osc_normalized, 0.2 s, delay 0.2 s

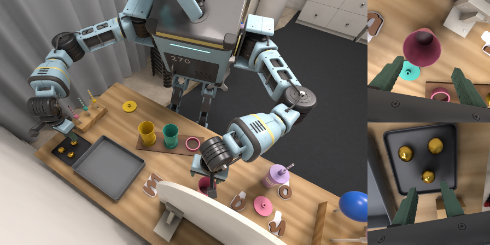R 567 -420 71, 3 -1 -100, -15 -99 1, 37. L 594 190 153, -1 0 -100, 0 -100 0, 80. Base. Camera 814 147 814, -53 -12 -84, -28 96 4

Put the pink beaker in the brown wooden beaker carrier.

[0.000, 0.000, 0.000, 0.000, 0.000, 0.000, 0.32, 0.002, 0.005, -0.001, 0.000, 0.000, 0.000, -0.45, 0.000, 0.000, 0.000]
